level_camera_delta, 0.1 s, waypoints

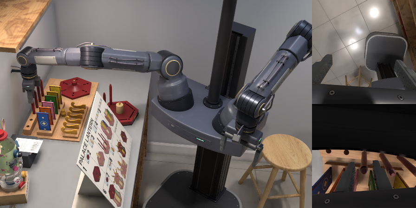R -515 1162 1483, -6 100 -1, -10 0 100, 30. L 330 982 983, 0 100 0, -82 0 58, 110. Base. Camera 1292, 3 62 79, 100 -5 0

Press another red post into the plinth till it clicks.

R500551500500501500500 L500500500500500500500 B500500500
